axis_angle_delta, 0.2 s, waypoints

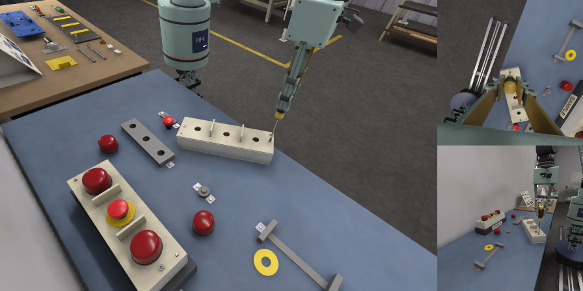R 896 -391 236, 0 -1 -100, 23 -97 1, 30. Base. Camera 1085 -895 569, -43 53 -74, 72 69 8

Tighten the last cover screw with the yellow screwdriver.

position: 0.1 -0.1 0.2; rotation: 0.00 0.01 -1.00 22.1; gripper: 2.0
base: 0.0 -0.1 0.0
